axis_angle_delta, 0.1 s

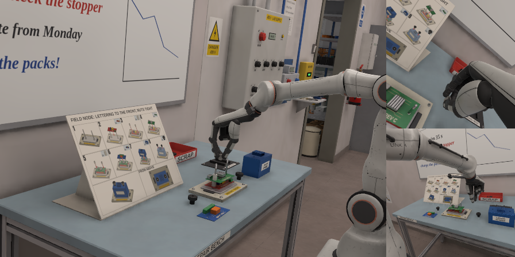R 606 -63 99, 6 -1 -100, 100 0 6, 3, tips 21 55 177, 34 79 178, 8 79 178, -14 58 85, -30 57 77. Base. Camera -67 1358 513, 48 -85 -21, -85 -51 10

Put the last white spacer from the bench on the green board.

position: -2.6 3.1 3.1; rotation: 0.29 0.94 0.21 0.7; gripper: 0.0; thumb: 0.1 0.5 -0.1; index: -0.1 -0.3 -0.1; middle: 0.1 -0.2 0.0; ring: 0.0 0.2 -0.2; little: 0.1 0.0 0.0
base: 0.0 0.0 0.0
